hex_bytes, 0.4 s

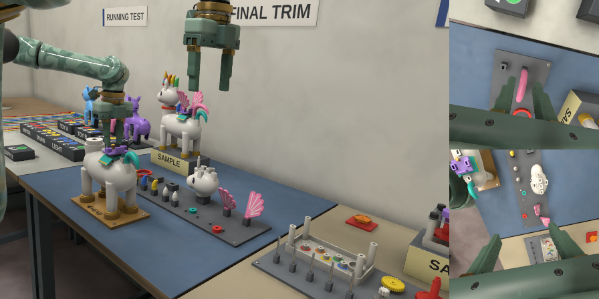R -26 53 701, 0 100 0, 68 0 74, 76. L -323 270 1032, 0 100 0, 68 0 73, 28. Base. Camera 355, 2 25 97, 100 -8 0

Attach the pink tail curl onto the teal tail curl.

8008008008008008004EB7FD7FD9AB800800800BDE800800800
